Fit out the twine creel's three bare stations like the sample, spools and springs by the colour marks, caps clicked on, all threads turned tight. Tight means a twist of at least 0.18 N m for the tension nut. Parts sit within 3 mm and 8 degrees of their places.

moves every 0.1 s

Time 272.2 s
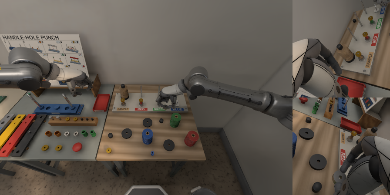C548 R528637355496599489405499532011t517531622i518569623m507548571r489545563e626584302 L425610354500600500429500429012t516469622i518429623m507453580r489457571e354529272 E500548

R540507538500506500500t500506499m500501498r500501498
R539509537500506500500t500506499m500500498
R535511533501505499500
R529513527501504499500
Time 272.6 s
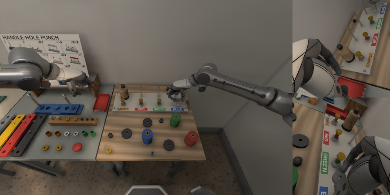C548 R543641370495599489408499539011t517531622i519569623m507548568r489546561e627582301 L425610354500600500429500429012t516469622i518429623m507453580r489457571e354529272 E500548

R520513518500503499500
R512512510
R505507504501501499500
hold
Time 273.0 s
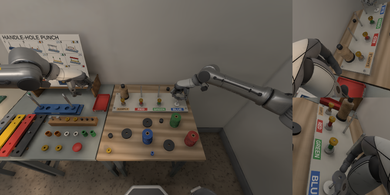C548 R549646376495599489409500542011t517531622i519569623m507548568r489546561e626584302 L425610354500600500429500429012t516469622i518429623m507453580r489457571e354529272 E500548

hold
hold
hold
hold
R500500499500500501500
